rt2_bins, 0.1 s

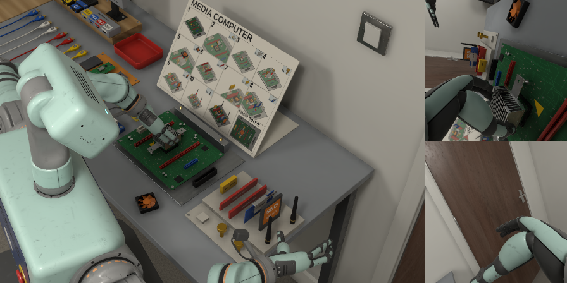R 440 -176 257, 72 60 -34, 67 -74 11, 81, tips 13 -10 103, 18 89 104, 3 90 105. L 401 398 58, 52 13 -85, -24 97 0, 51, tips 13 -7 105, 18 -70 105, 4 -70 105. Base. Camera -85 -733 1306, 34 61 -72, 88 -48 1

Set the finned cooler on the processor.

0 128 128 128 128 128 128 0 128 128 128 128 128 128 128 128 128 128 128 126 128 128 128 142 128 128 128 128 128 128 128 128 128 128 128 128
